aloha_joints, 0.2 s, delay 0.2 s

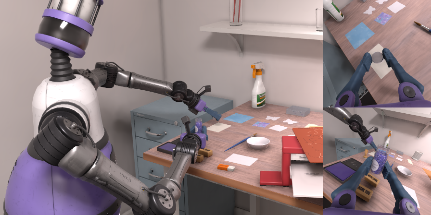R joints 42 -8 -69 74 -135 7 -8, 471 294 122, 34 94 0, 94 -34 0, 18. L joints 56 78 -74 80 -120 25 34, 589 626 59, 76 17 -63, 22 -98 0, 29. Torso joints 157. Camera 249 -1396 769, 5 95 -31, 100 -7 -6
[0.985, 1.360, -1.290, 1.392, -2.103, 0.430, 0.590, 0.29, 0.739, -0.136, -1.203, 1.295, -2.359, 0.126, -0.138, 0.18, 0.157]

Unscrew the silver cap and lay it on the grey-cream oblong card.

[0.926, 1.285, -1.277, 1.314, -2.256, 0.409, 0.743, 0.00, 0.740, -0.135, -1.204, 1.295, -2.359, 0.124, -0.138, 0.00, 0.157]
